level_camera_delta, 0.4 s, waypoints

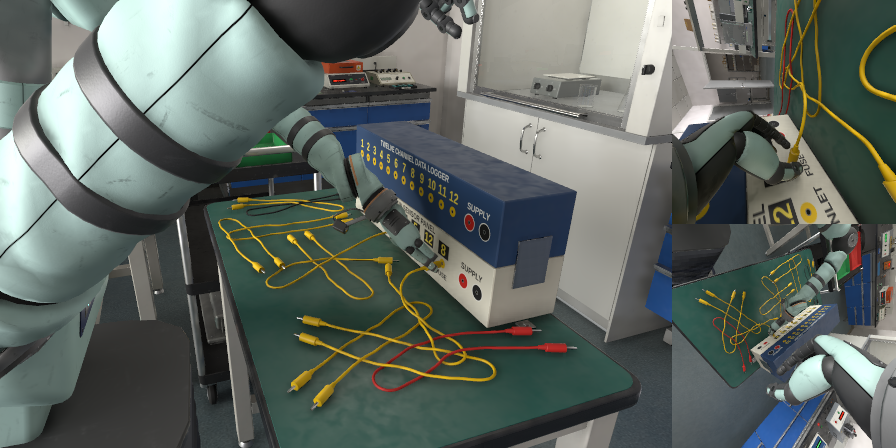R 117 6 503, 54 80 -26, -24 44 87, 8, tips 13 25 105, 13 54 105, 6 37 63. L 159 402 764, 63 76 18, -32 5 95, 13, tips 13 -21 104, 13 -57 105, 6 -36 62. Base. Camera 458, 0 39 92, 100 1 0

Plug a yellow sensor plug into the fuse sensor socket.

R500500500500500500499t500500500i500500500m500501499 L487506496500485498499t500500500i500500500m500500500 B500500500
